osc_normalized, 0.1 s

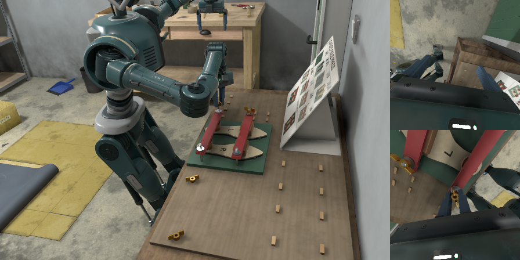R 370 -35 116, -1 0 -100, -80 -60 0, 17. L 306 401 287, 0 1 -100, 99 -12 -1, 110. Base. Camera 507 -1203 730, -17 83 -53, 99 15 -8

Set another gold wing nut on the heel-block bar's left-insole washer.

[0.001, -0.006, -0.001, 0.000, 0.000, 0.000, 0.85, 0.000, 0.000, 0.000, 0.000, 0.000, 0.000, -1.00, 0.000, 0.000, 0.000]
